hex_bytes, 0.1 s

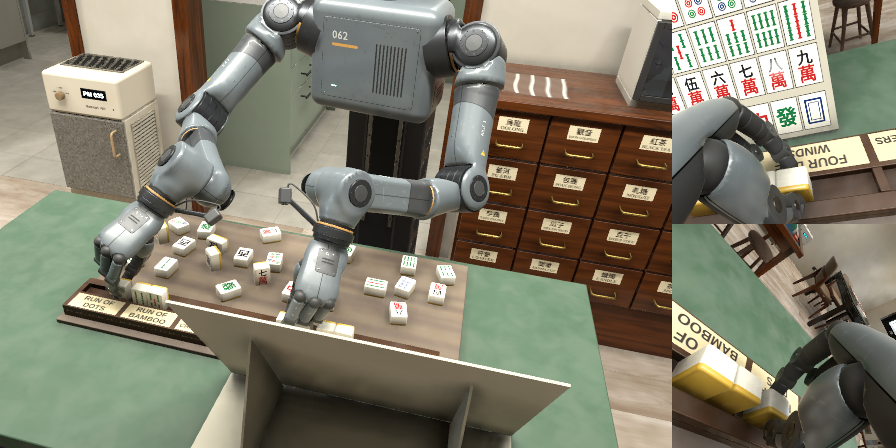R -337 615 766, -35 94 2, -47 -16 -87, 9, tips 15 28 123, 25 62 125, 6 44 63, -13 42 56. L -43 618 694, -35 94 6, -3 -7 100, 9, tips 16 -29 123, 25 -64 125, 6 -45 63, -14 -43 56. Base. Camera 675, 3 53 85, 100 -5 0

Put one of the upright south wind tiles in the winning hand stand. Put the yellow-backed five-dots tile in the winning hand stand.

7F88047F67FC80F813DD68057E180080782780180080380D80080380D8038007F8800800800DE57FF8228008077DA8018008008007FF80780D800800800
